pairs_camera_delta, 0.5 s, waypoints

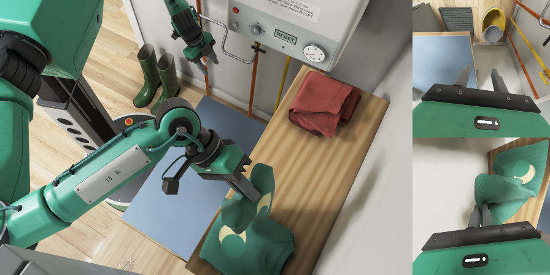R 85 110 683, 64 66 39, -56 6 82, 7. L 14 -264 1315, 41 57 71, 66 -73 21, 50. Base. Camera 2142, -6 -40 -91

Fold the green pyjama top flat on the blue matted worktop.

R: position x=+2 y=+15 z=+0 rotation rx=+0.7 ry=+0.1 rz=-0.1 grip=+1 | L: position x=+2 y=+9 z=-4 rotation rx=+0.6 ry=-0.1 rz=+0.0 | base forward=+1 left=-3 turn_left=-0.1
